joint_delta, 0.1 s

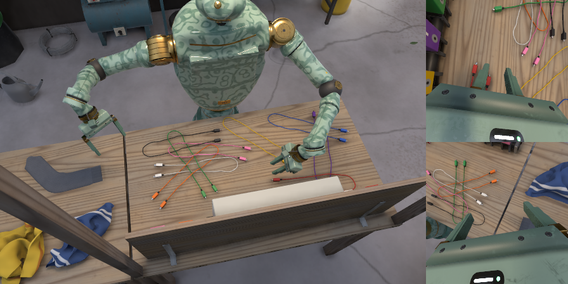R joints -28 60 60 117 130 -113 7, 341 -490 264, 42 30 -86, 58 -82 0, 110. L joints 59 40 -58 87 119 -89 -35, 503 142 120, -6 -58 -81, -99 11 0, 34. Torso joints 346. Base. Camera 1003 -201 1320, -49 8 -87, 19 98 -1

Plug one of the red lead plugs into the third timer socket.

R500500500500500500500500 L524416506322495482409499 B500500500
